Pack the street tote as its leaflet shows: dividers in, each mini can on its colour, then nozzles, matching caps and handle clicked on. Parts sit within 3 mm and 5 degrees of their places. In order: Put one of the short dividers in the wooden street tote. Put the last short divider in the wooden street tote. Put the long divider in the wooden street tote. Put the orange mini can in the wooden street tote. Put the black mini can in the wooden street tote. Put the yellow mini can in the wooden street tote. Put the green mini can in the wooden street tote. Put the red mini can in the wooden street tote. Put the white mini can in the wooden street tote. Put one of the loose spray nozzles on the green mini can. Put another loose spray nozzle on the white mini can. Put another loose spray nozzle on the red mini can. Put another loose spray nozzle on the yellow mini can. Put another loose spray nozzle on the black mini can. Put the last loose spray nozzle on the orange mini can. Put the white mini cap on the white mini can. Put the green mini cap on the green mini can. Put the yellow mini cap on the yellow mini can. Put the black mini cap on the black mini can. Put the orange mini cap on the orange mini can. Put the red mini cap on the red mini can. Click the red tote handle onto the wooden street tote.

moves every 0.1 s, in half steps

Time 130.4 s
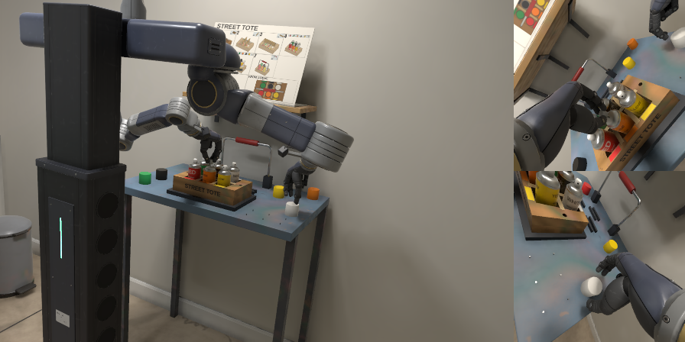C514 R540595559500600500474500596060t515509624i524584625m506584626r490540566l478539560e541532458 L467575580503594533431526432007t514464624i523443625m506441625r490457556l478458551e387563586

L496524498499516499500t501483494i499508497
L493520498500526500500
L493520498500534500500t503481493i498509497m500510496e435488509
L494518500499538501500t503479491i498509496m500512495
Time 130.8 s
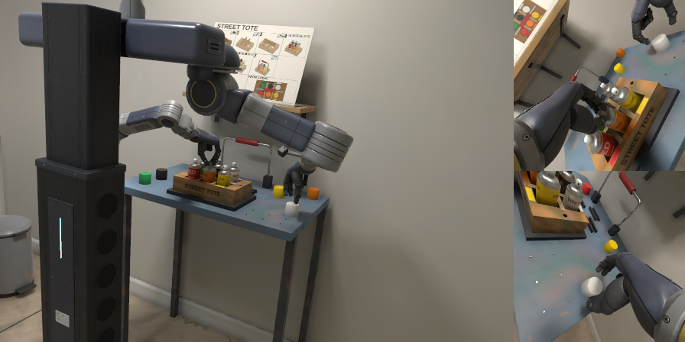C514 R539594559500600500474500596060t515509624i524584625m506584626r490540566l478539560e541532458 L466578580512594532419527449005t513463624i524444625m506441625r490457556l478458551e376562587

L493520501499540501500t504477491i497510496m500513495
L493520501499540501500i497511496
L494518500499538501500m499514494
L494518500497538503500i498512495
